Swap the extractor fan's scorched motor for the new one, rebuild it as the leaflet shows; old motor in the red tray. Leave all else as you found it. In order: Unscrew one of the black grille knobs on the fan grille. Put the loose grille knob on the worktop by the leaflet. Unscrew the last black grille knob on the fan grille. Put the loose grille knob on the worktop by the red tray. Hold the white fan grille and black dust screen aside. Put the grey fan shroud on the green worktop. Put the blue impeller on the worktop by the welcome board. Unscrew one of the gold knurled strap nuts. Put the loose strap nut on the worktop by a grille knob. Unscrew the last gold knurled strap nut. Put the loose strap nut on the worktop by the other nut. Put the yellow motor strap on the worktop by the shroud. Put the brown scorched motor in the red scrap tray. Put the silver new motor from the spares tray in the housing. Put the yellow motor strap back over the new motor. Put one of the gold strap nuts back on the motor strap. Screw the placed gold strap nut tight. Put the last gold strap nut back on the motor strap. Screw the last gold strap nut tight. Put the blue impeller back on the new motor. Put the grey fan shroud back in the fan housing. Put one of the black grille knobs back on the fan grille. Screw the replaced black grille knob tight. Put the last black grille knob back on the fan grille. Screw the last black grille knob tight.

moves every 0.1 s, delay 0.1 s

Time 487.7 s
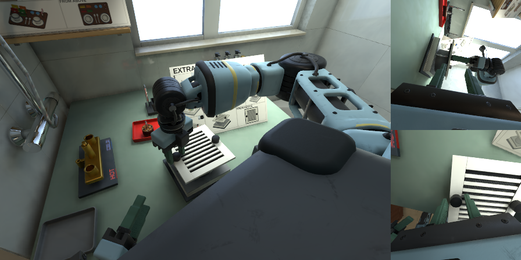C543 R486609336500600500557500582039e561550349 L469609300526501597500400500045e449629172 E461543

R500500500500468500500
hold
hold
R500500500500500500460
hold
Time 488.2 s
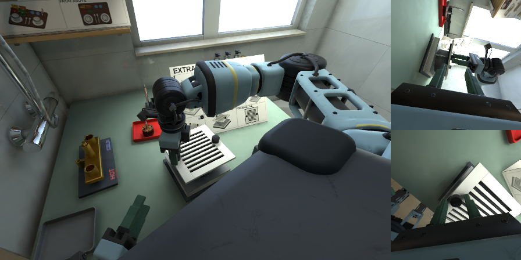C543 R486609336500600500512500599039e562550349 L469609300526500597500400500045e449629172 E461543

hold
hold
R500500500500504500500
R500500500500523500500
R500500500500543500500e500498500
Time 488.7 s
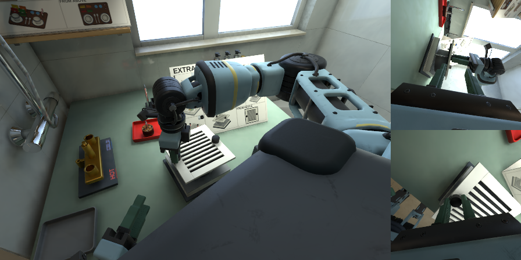C543 R486609336500600500513500599026e562550349 L469609300526500597500400500045e449629172 E461543

R500500500500552500500
R500500500499553500500
R500500500499553500500
R500500500500554500500
R500500499500555500500e500499500
